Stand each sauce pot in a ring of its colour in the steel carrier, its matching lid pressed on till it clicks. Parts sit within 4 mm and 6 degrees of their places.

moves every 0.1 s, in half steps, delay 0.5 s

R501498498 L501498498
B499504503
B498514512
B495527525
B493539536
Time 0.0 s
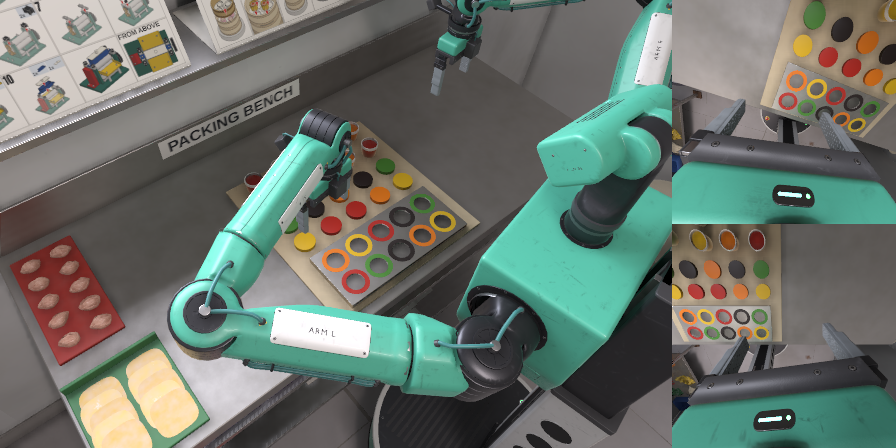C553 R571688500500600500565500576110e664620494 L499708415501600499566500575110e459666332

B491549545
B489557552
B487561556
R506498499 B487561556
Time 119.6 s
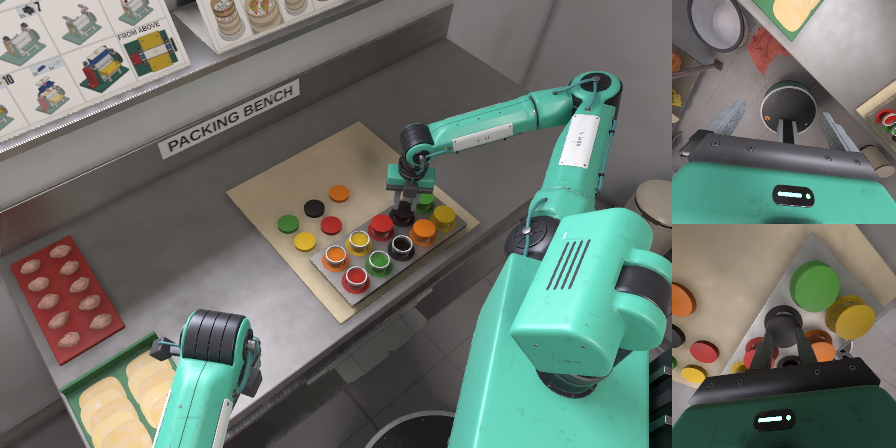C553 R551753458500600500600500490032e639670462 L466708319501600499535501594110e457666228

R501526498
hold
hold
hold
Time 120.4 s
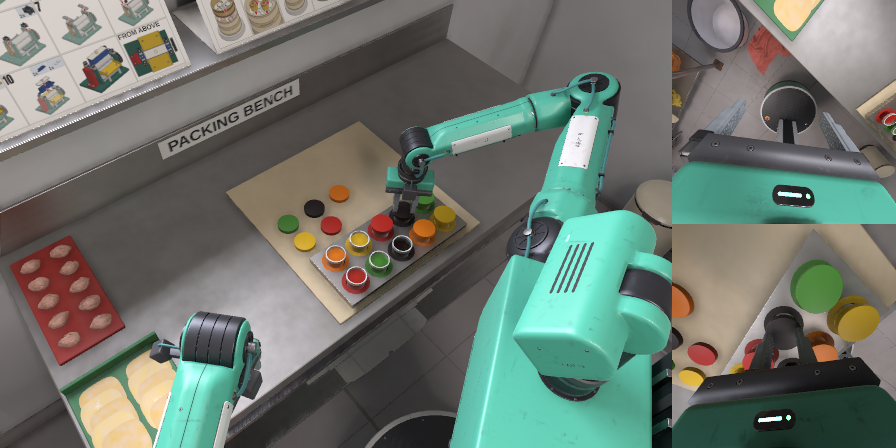C553 R551755458500600501599500490032e638671463 L466708318501600499535500594110e457666228

R428500535
R423510539
R419514541
R419514541
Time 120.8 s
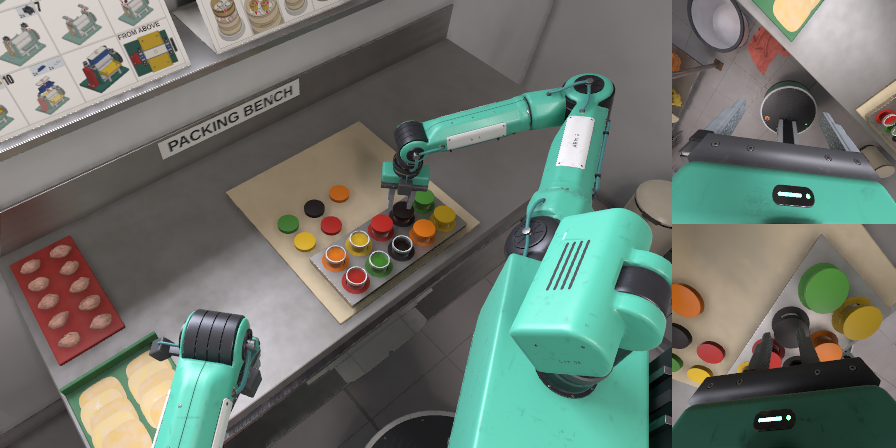C553 R547751461500600500599500490047e637673464 L465708319501600499535501594110e457666228

R423514539
R431514534e425542507
R442516527
R457518523
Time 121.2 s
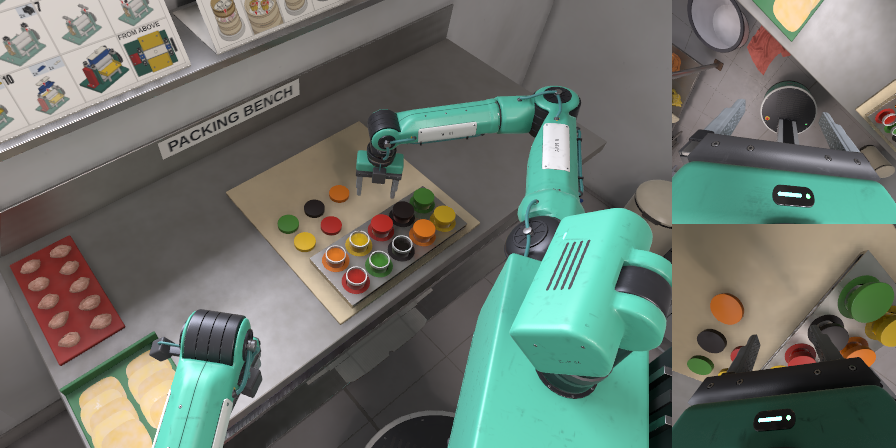C553 R531752469500600500599500490075e625684469 L466708319501600499535501594110e457666228

R476520511
R493516503
R501508498
hold
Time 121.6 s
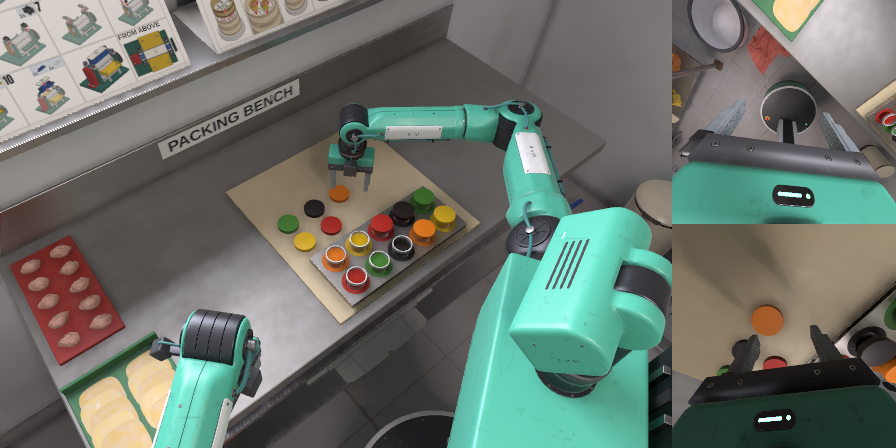C553 R515756478500600499599500490075e609696471 L466708319501600499535501594110e457666228

R502498497
hold
R501500498
R501514498
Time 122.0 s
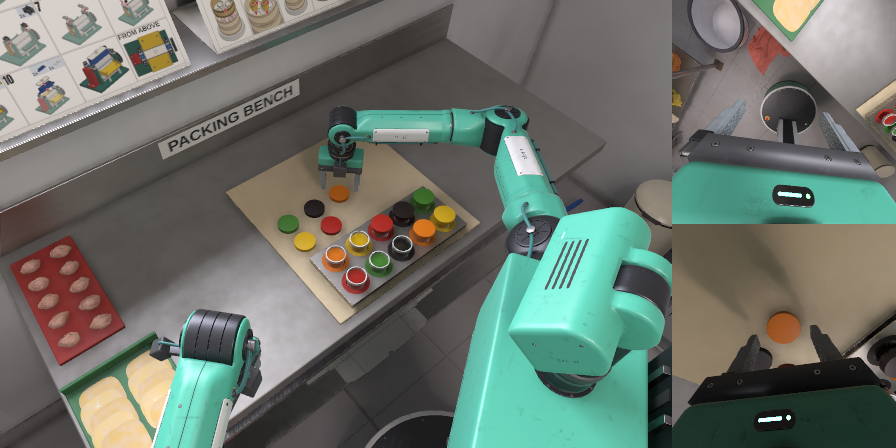C553 R511761480500600500599500490075e602700471 L466708319501600499535501594110e457666228

R499528497
R499528497
R501518498
R502508497
hold
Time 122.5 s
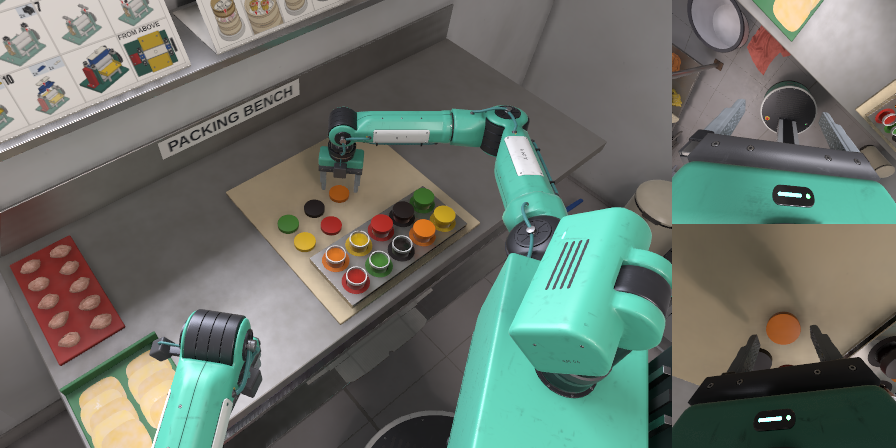C553 R511761480500600500599500490075e603700471 L466708319501600499535500594110e457666228

hold
R501496498500500500471
hold
hold
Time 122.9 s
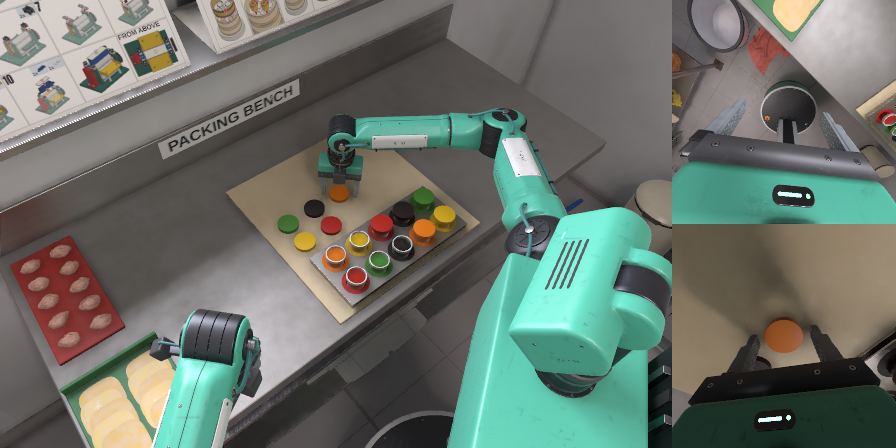C553 R511767480500600500599500490075e602702471 L466708319501600499535501594110e457666228

hold
R502494494
R500478481
R498460461
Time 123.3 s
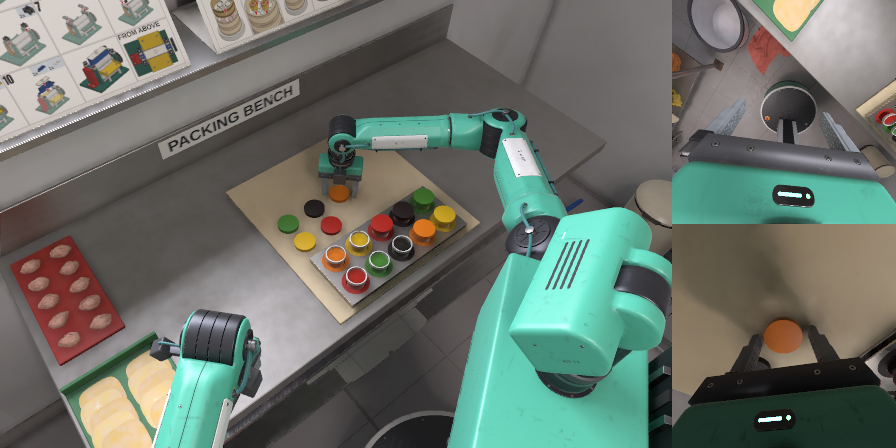C553 R511767480500600500599500490058e602702471 L466708319501600499535501594110e457666228

R498454435497500501500
R498458413493500500500
R496464398490500501500
R495470392490500501500
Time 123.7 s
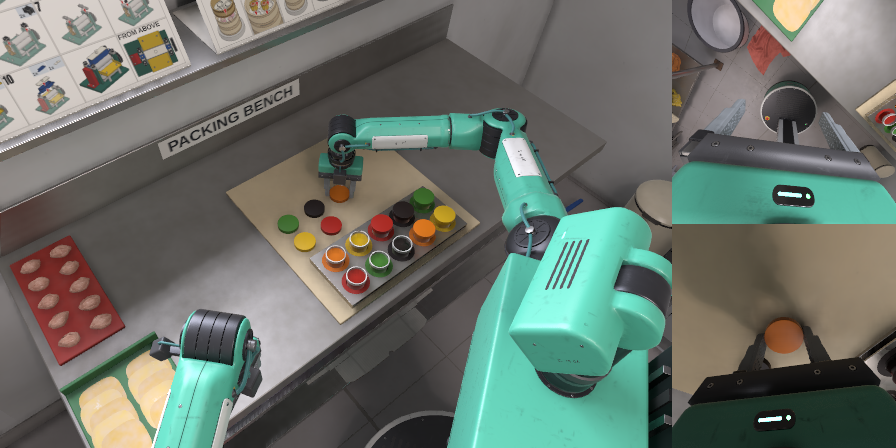C553 R511766479500600500599500490054e602702471 L466708319501600499535501594110e457666228

R496472391490500501500
R496474391490500501500
R495476392488500500500
R496480398490500501500
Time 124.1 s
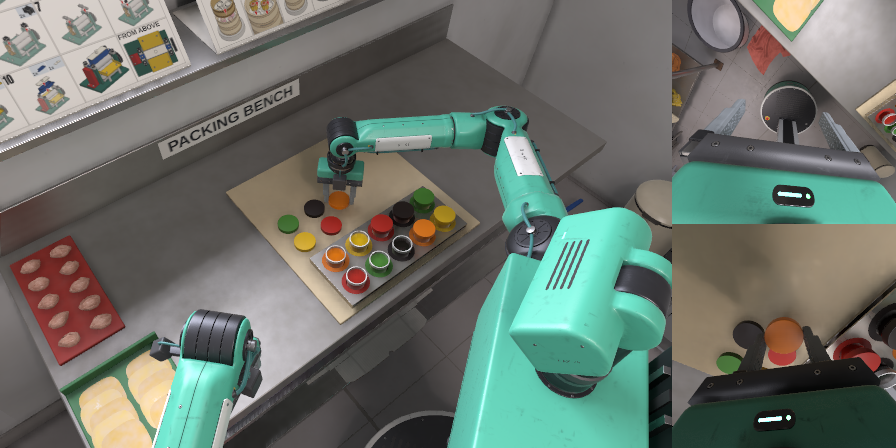C553 R510758465500600497599500490054e602700471 L466708319501600499535501594110e457666228

R497488415
R497496434
R498506461
R501512487
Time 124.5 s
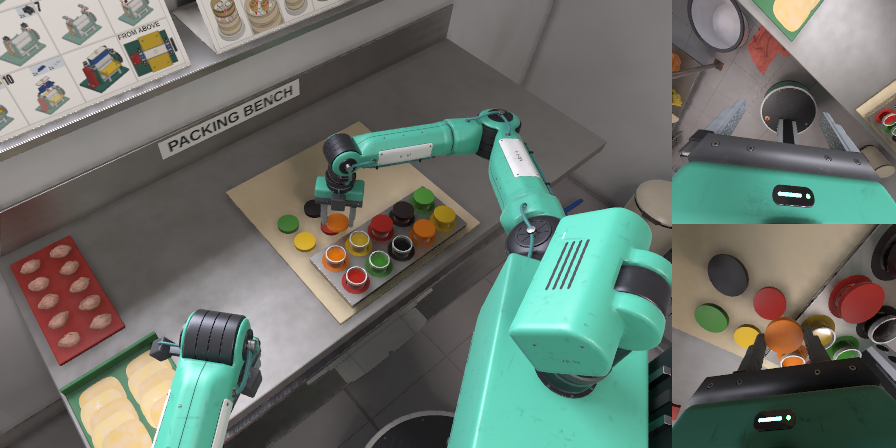C553 R508752441499599490599500490054e598702471 L466708319501600499535501594110e457666228

R501512498
R503506499
R501502498
hold
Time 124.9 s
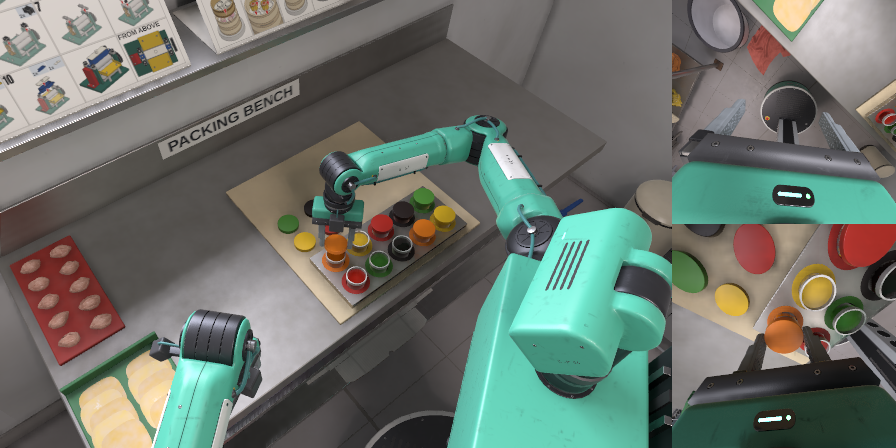C553 R507751425498599487599500490054e592706470 L466708319501600499535500594110e457666228

hold
hold
R503506499
R504514498
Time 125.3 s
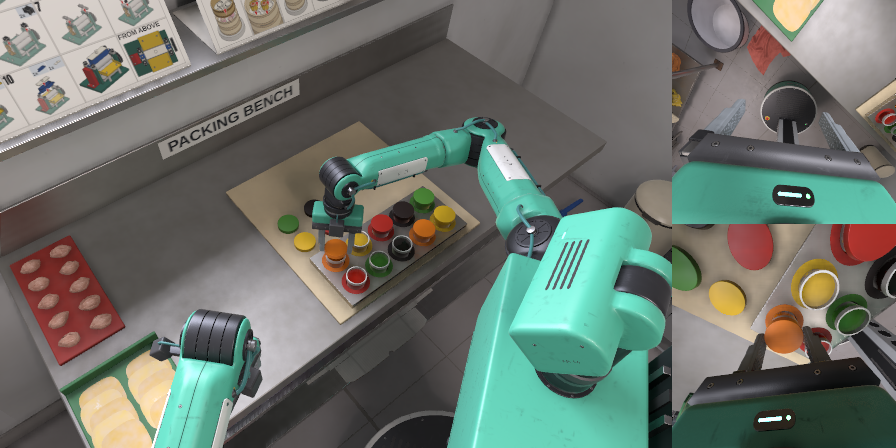C553 R507753425498599486599500489054e591707470 L466708319501600499535500594110e457666228

R503512492
R501506487
R501506491514500500500
R500508500527500498512
R499504502523500498500
hold
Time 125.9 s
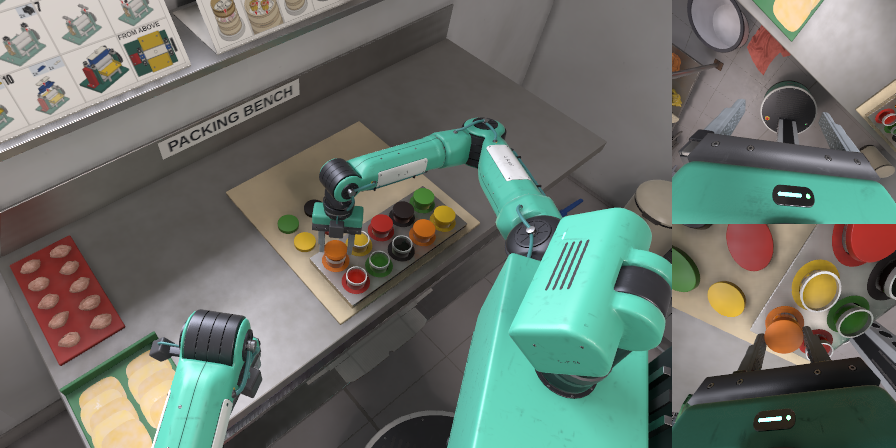C553 R507755425498599486599500490054e592708470 L466708319501600499535500594110e457666228

hold
R503496499
R503484499
R501472498
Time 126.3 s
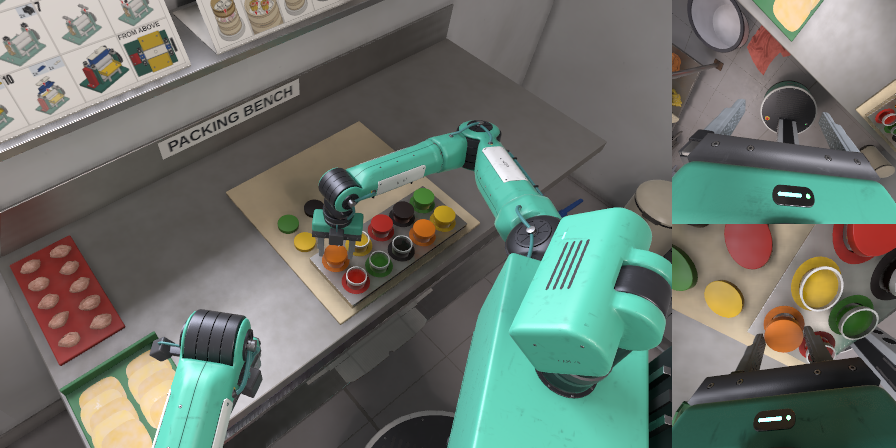C553 R507757424499600496599500490067e588710469 L466708319501600499535501594110e457666228

R501478498
hold
hold
R501498498500500500466
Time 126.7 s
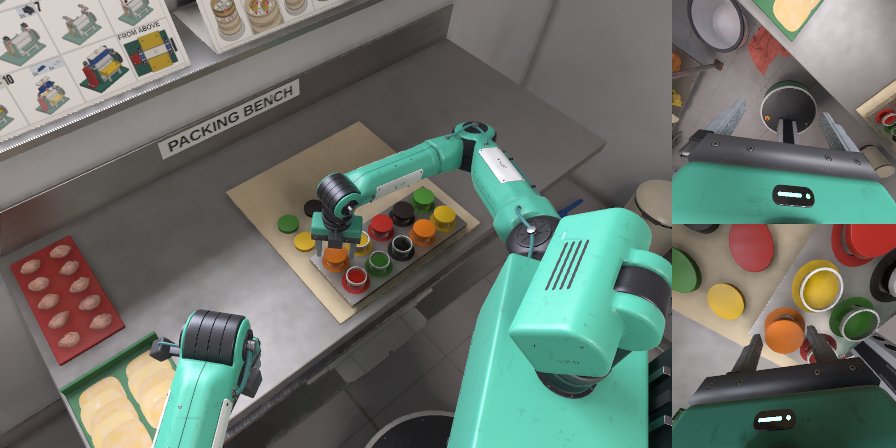C553 R507757424500600500599500490066e587710469 L466708319501600499535500594110e457666228

hold
hold
hold
R501502498
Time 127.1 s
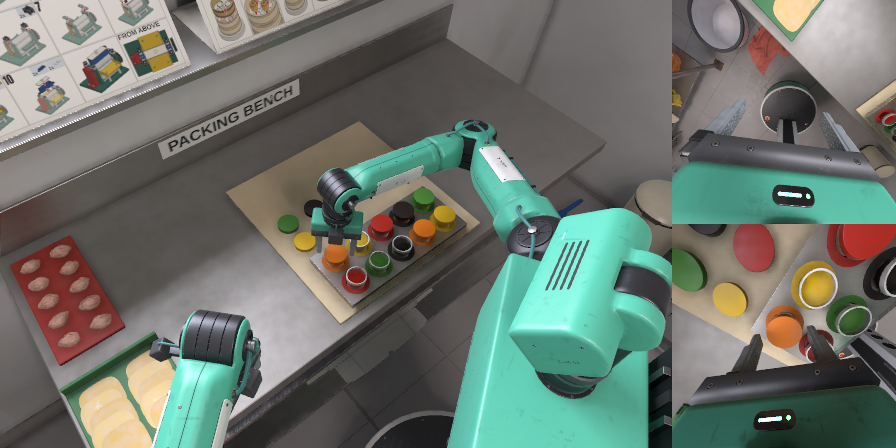C553 R507753424500600500599500490066e586709469 L466708319501600499535500594110e457666228

R501514498
R501524498
R502524497
R501526498
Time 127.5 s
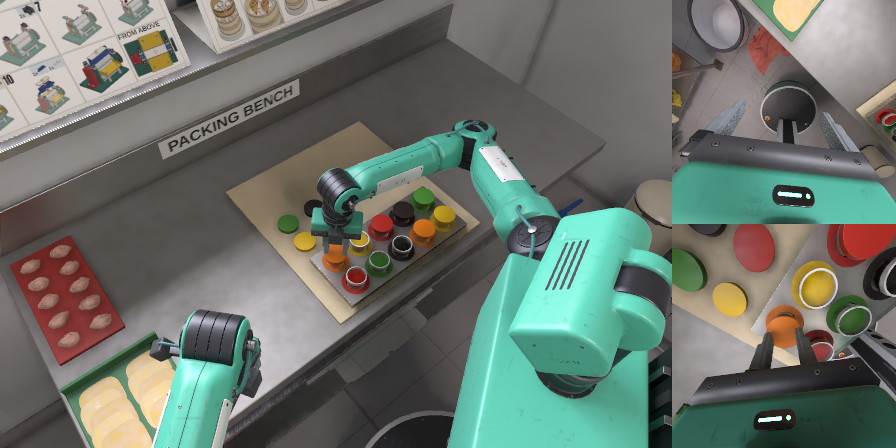C553 R507753424500600500599500490032e586709469 L466708319501600499535500594110e457666228

hold
hold
hold
R503526499
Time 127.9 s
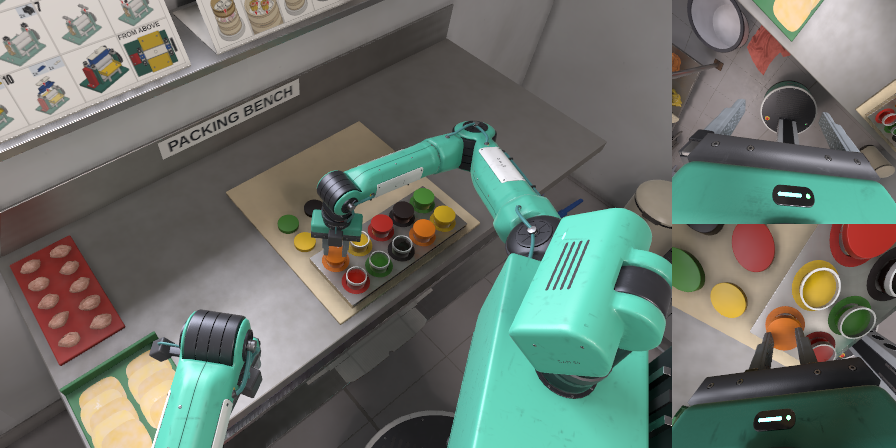C553 R507755424500600500599500490032e586710469 L466708319501600499535500594110e457666228

R500520500
R493494507
R478466519500500500521
R456460536e473484502
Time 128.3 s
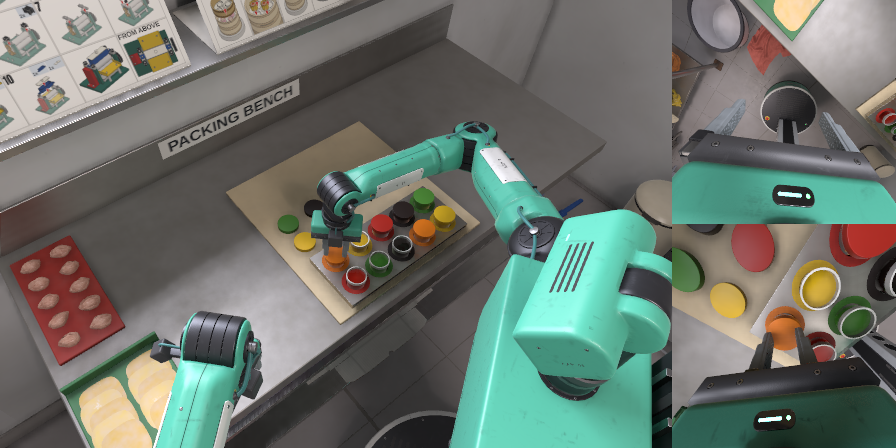C553 R507755424500600500599500490032e586710469 L466708318501600499535500594110e457666228

R441476548501500503539
R436502552
R438520549
R457538534
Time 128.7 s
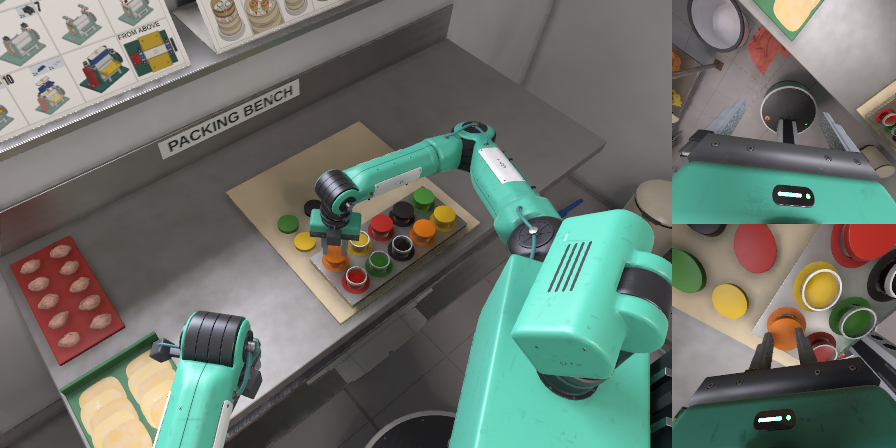C553 R505754425501600500599499490032e585710469 L465708319501600499535500594110e457666228

R477546518
R491538506
R497522501
R501510498
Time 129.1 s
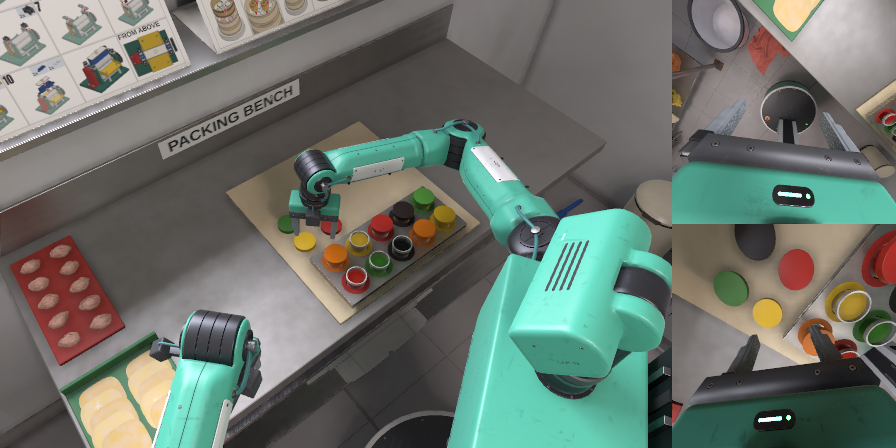C553 R493752436500600500599500490075e579708468 L466708319501600499535500594110e457666228

hold
hold
hold
R502514497
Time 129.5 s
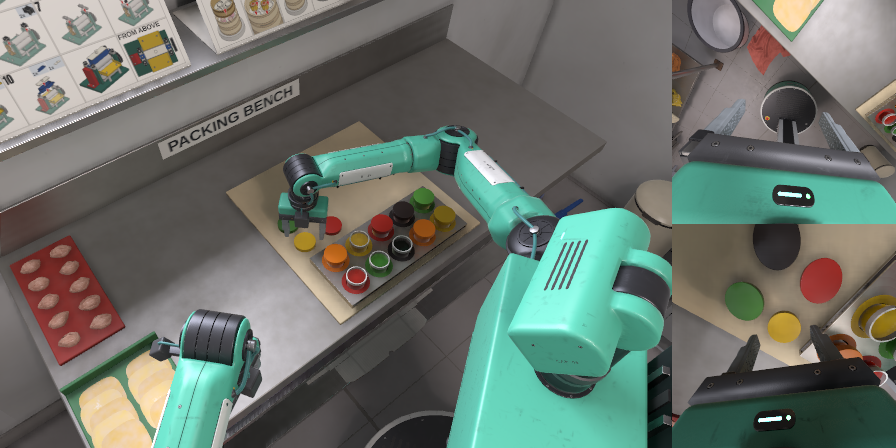C553 R488760440500600500599500490075e576711467 L466708319501600499535500594110e457666228

R503528495
R502528497
R499520497
hold
R502502497
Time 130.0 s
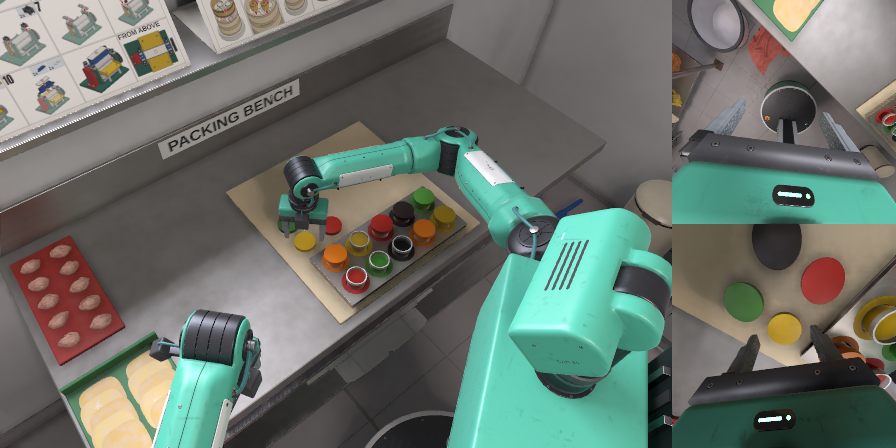C553 R488761440500600500599500490075e576712467 L466708319501600499535500594110e457666228

R503498499500500500471
hold
R501498498
hold
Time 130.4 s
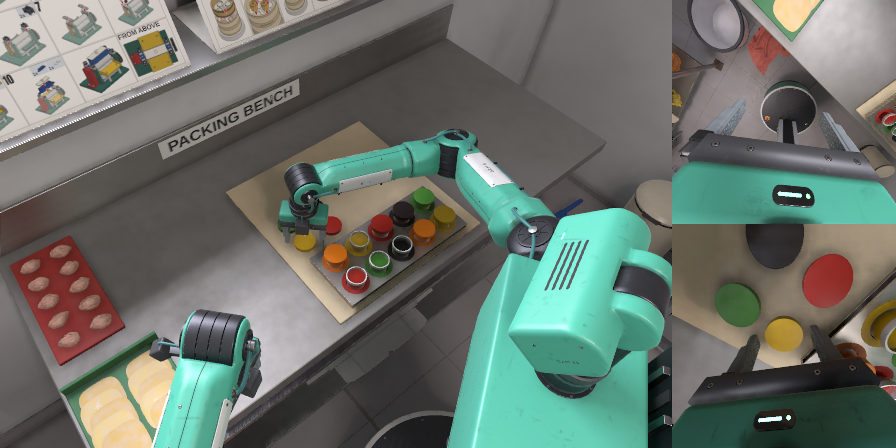C553 R488767439500600500599500490075e576714466 L466708319501600499535500594110e457666228

R502494497
R506472499
R513448499
R531432496496500500500
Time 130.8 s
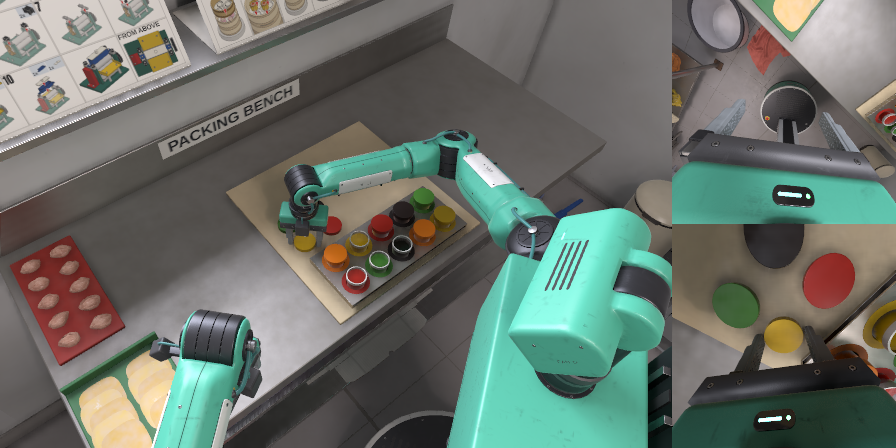C553 R488767439500600500599500490055e576714466 L466708319501600499535500594110e457666228

R551430494490500501500
R576446491487500501500
R592466489486500500500
R598480491486500500500
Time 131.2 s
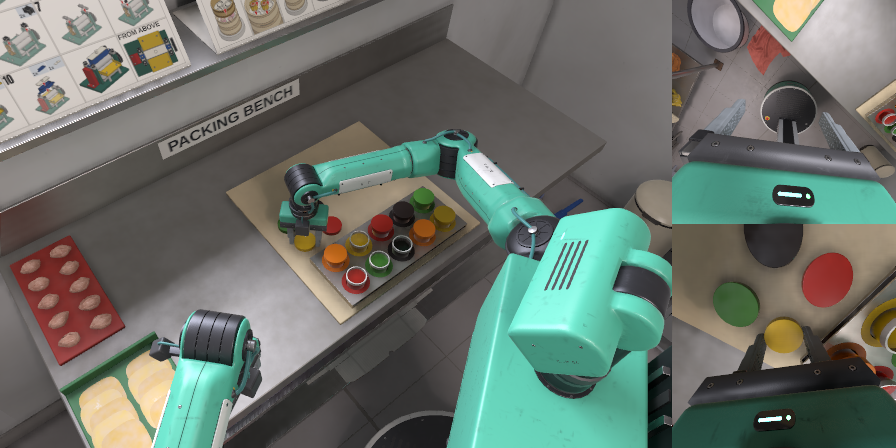C553 R488765439500600500599500490054e576713466 L466708319501600499535500594110e457666228

R594490491487500499500
R579500491
R559508492
R534512495
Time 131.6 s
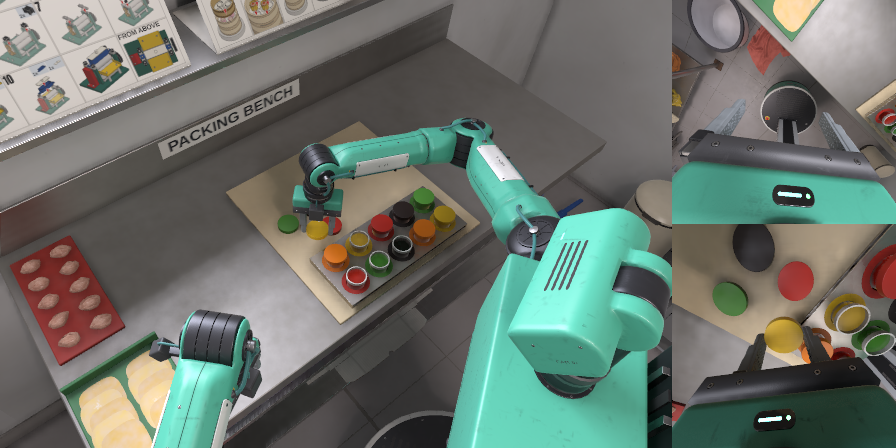C553 R498752438499600494599501490054e586707470 L466708319501600499535500594110e457666228

R513514499
R503512499
R501506498499500502500
R501502498
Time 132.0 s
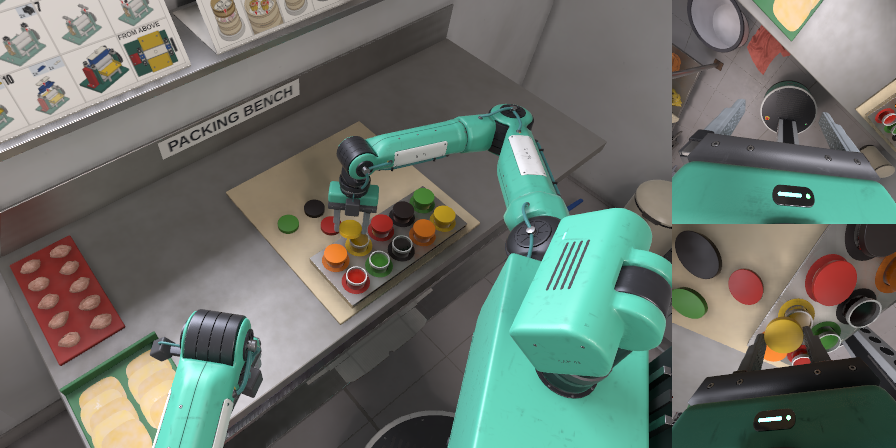C553 R517749436498599486599500490054e606698471 L466708319501600499535500594110e457666228

hold
hold
hold
R501506498
